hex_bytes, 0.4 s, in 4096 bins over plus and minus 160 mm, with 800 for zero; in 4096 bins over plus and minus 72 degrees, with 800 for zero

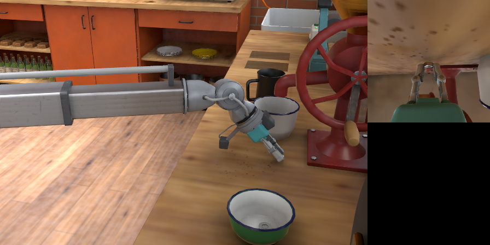R 225 498 844, 65 75 -12, 19 0 98, 18. Camera 520, 0 44 90, 100 1 0

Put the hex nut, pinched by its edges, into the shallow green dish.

8027EE7F1800800800D47
